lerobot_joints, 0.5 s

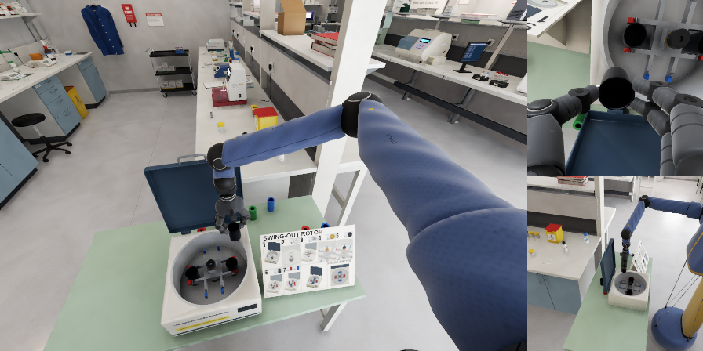R joints 89 19 -110 100 -72 -5 76, 702 2 276, 0 -2 -100, -8 100 -2, 43, tips 0 -33 176, 15 32 178, -15 32 178. Torso joints 917. Base. Head -11 40. Camera 143 -21 1022, 75 -14 -65, -19 -98 0
{"j1.pos": 89.3, "j2.pos": 18.6, "j3.pos": -109.9, "j4.pos": 100.2, "j5.pos": -71.5, "j6.pos": -4.8, "j7.pos": 76.5, "grip.pos": 28, "thumb_x.pos": 0.0, "thumb_y.pos": -33.1, "thumb_z.pos": 176.0, "index_x.pos": 15.2, "index_y.pos": 32.4, "index_z.pos": 177.9, "middle_x.pos": -15.2, "middle_y.pos": 31.9, "middle_z.pos": 178.2, "t1.pos": 917.5, "forward.pos": 0.0, "left.pos": 0.0, "turn_left.pos": 0.0, "pan.pos": -11.0, "tilt.pos": 40.0}

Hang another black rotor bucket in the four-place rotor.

{"j1.pos": 86.0, "j2.pos": 8.9, "j3.pos": -109.4, "j4.pos": 92.5, "j5.pos": -70.6, "j6.pos": -4.8, "j7.pos": 81.0, "grip.pos": 19, "thumb_x.pos": 0.0, "thumb_y.pos": -19.2, "thumb_z.pos": 171.7, "index_x.pos": 15.2, "index_y.pos": 21.5, "index_z.pos": 175.7, "middle_x.pos": -15.2, "middle_y.pos": 20.0, "middle_z.pos": 175.2, "t1.pos": 911.3, "forward.pos": 0.1, "left.pos": -0.2, "turn_left.pos": 0.0, "pan.pos": -10.9, "tilt.pos": 40.0}
